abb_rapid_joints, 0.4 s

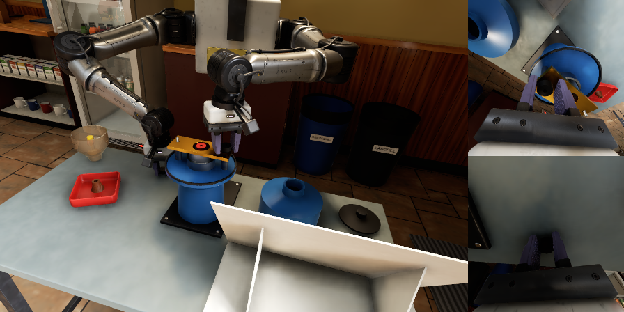R joints 81 44 -114 111 72 -65 -113, 437 -205 16, 0 0 -100, 9 -100 0, 24. L joints 90 10 -89 70 89 -91 -101, 606 4 227, 0 0 -100, 33 -94 0, 32. Torso joints 257. Camera 1156 25 552, -84 0 -54, -4 100 6
T_ROB_R: MoveAbsJ [81.0,43.8,-114.0,111.2,71.8,-64.9,-112.5], vmax, fine, tool0;
T_ROB_R: g_MoveTo 23.8;
T_ROB_L: MoveAbsJ [89.8,10.1,-88.8,69.7,89.4,-91.0,-101.2], vmax, fine, tool0;
T_ROB_L: g_MoveTo 32.3;
Set_torso [257.1];

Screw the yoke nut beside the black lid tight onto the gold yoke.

T_ROB_R: MoveAbsJ [83.4,44.8,-113.0,113.3,74.0,-67.0,-113.6], vmax, fine, tool0;
T_ROB_R: g_MoveTo 13.5;
T_ROB_L: MoveAbsJ [91.5,10.1,-87.6,69.6,90.4,-93.0,-100.3], vmax, fine, tool0;
